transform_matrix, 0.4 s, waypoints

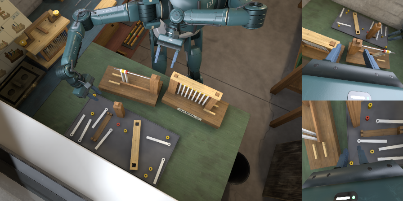R 360 -552 962, 24 42 -87, 85 -52 -1, 28. L 326 -203 1101, 63 -40 -66, -52 -86 2, 68. Base. Camera 825 -390 1907, -37 10 -92, 22 98 1
right matrix: 0.460 0.854 0.245 0.360 0.742 -0.520 0.423 -0.552 0.488 -0.013 -0.873 0.962; gripper: 0.028
left matrix: 0.574 -0.518 0.634 0.326 -0.332 -0.855 -0.399 -0.203 0.749 0.018 -0.663 1.101; gripper: 0.068
base: 0.000 0.000 0.000

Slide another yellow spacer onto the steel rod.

right matrix: 0.495 0.857 0.144 0.413 0.826 -0.515 0.227 -0.605 0.269 0.006 -0.963 0.908
left matrix: 0.575 -0.519 0.633 0.327 -0.333 -0.854 -0.399 -0.203 0.748 0.019 -0.664 1.101
